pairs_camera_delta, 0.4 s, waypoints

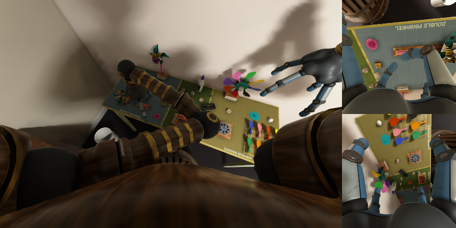R 509 -101 494, 0 44 90, -99 11 -6, 195, tips 0 -110 179, 110 0 179, 0 110 179, -110 0 179. L -199 -78 768, -1 43 90, -95 29 -15, 19, tips 0 19 163, 145 0 158, 0 -19 163, -146 0 158. Camera 762, 0 -43 -90

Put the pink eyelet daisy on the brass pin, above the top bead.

R: position x=+0 y=+0 z=+0 rotation rx=+0.1 ry=+0.0 rz=+0.0 index index_x=+0 index_y=+0 index_z=+0 middle middle_x=+0 middle_y=+0 middle_z=+0 ring ring_x=+0 ring_y=+0 ring_z=+0 | L: position x=+96 y=+75 z=+40 rotation rx=-0.2 ry=+2.1 rz=+2.9 grip=+1 thumb thumb_x=+0 thumb_y=+0 thumb_z=+0 index index_x=+0 index_y=+0 index_z=+0 middle middle_x=+0 middle_y=+0 middle_z=+0 ring ring_x=+0 ring_y=+0 ring_z=+1
